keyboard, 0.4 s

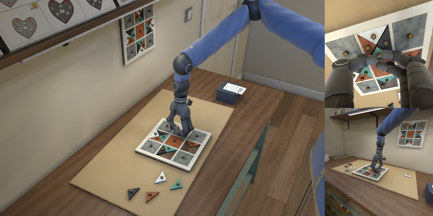R 75 962 1128, -2 99 -10, 69 -5 -72, 0, tips 0 -14 159, 15 13 161, -15 3 157. Base. Camera 1004, 0 58 81, 100 1 0

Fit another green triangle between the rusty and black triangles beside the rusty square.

> d3 f3 w4 i1
